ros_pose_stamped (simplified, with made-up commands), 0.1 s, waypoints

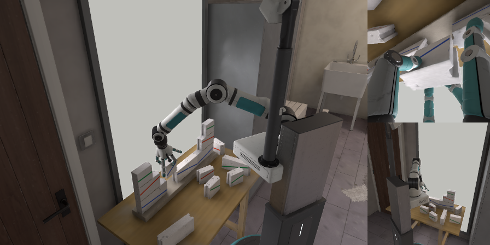R 477 462 223, 16 -24 -96, 83 55 0, 44, tips 0 -33 146, 95 -31 143, 17 25 145, -15 22 144, -100 -32 140. Base. Camera -742 904 1141, 81 -37 -45, -43 -90 -3
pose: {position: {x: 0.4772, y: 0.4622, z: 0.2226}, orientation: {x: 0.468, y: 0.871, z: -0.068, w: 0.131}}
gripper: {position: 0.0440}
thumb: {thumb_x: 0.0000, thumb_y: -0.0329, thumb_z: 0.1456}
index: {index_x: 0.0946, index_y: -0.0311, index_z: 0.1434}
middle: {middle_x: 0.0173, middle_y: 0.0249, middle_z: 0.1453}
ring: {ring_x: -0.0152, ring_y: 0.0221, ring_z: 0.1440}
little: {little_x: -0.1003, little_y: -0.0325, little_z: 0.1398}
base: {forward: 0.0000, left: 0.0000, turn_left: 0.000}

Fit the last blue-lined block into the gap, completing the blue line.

pose: {position: {x: 0.4778, y: 0.4626, z: 0.2135}, orientation: {x: 0.468, y: 0.871, z: -0.068, w: 0.130}}
gripper: {position: 0.0298}
thumb: {thumb_x: 0.0000, thumb_y: -0.0050, thumb_z: 0.1312}
index: {index_x: 0.0992, index_y: -0.0327, index_z: 0.1398}
middle: {middle_x: 0.0204, middle_y: 0.0018, middle_z: 0.1363}
ring: {ring_x: -0.0212, ring_y: 0.0011, ring_z: 0.1360}
little: {little_x: -0.1001, little_y: -0.0323, little_z: 0.1402}
base: {forward: 0.0007, left: -0.0004, turn_left: 0.000}
